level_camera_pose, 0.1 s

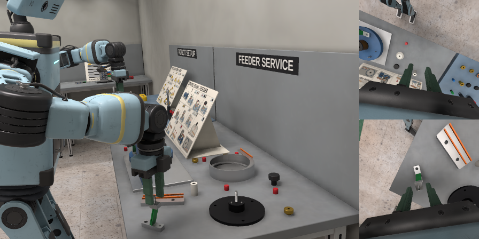R -90 398 791, -1 100 -1, 52 1 85, 35. L -289 253 1531, 0 100 0, -40 0 92, 31. Base. Camera 494, -2 24 97, 100 6 0
R477599448499600499552501585035 L428563633500600500460500592031 B500500500

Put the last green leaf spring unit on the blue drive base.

R477605448
